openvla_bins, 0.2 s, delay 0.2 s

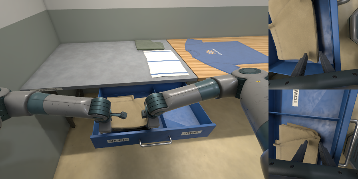R 74 178 693, -4 48 88, 10 88 -47, 44. L -135 194 676, -4 47 88, 10 88 -47, 44. Base. Head -7 41. Camera 1304, 0 -75 -66

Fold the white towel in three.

128 122 118 127 128 128 88 128 121 118 127 128 128 88 128 128 128 128 128
